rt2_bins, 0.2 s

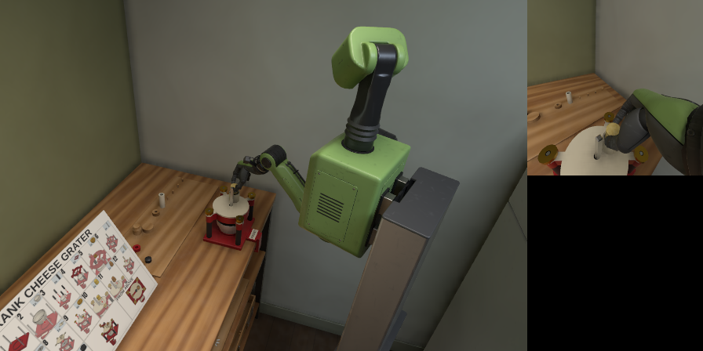R 510 -176 1048, 23 33 -91, 81 -58 -1, 12, tips 16 29 125, 15 67 125, 7 44 64, -10 42 57. Base. Camera -177 699 1849, 45 -70 -56, -80 -59 9

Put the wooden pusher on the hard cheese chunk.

0 128 128 125 128 128 128 255 128 128 128 128 128 128 128 128 128 128 128 128 128 128 128
